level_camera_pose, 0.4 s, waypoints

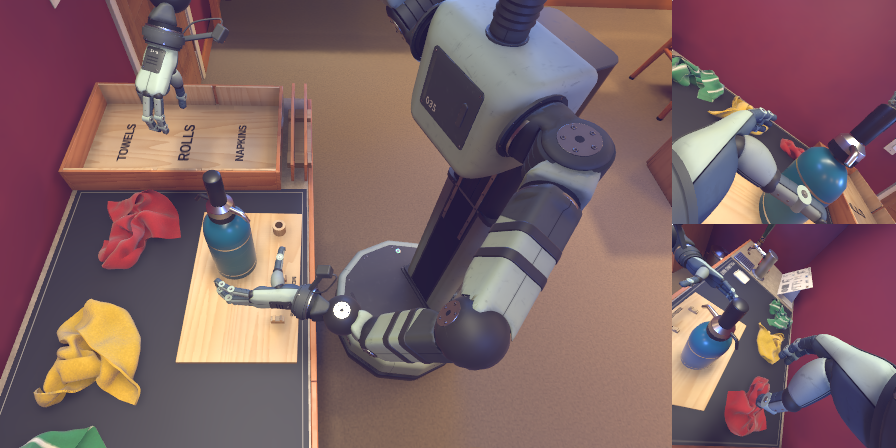R -266 536 581, 0 100 0, -33 -1 -94, 56, tips 13 5 105, 20 73 105, 6 74 105, -8 34 55. L -123 706 374, -53 4 85, 85 -4 53, 81, tips 13 26 94, 18 -105 94, 4 -106 95, -11 -106 92. Base. Camera 1701, 5 83 55, 100 -6 0
R434634395500600500467499406056t500500500i500500500m500500500r500500500 L469677343447504585585496553081t500500500i500500500m500500500r500500500 B500500500

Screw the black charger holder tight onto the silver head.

done
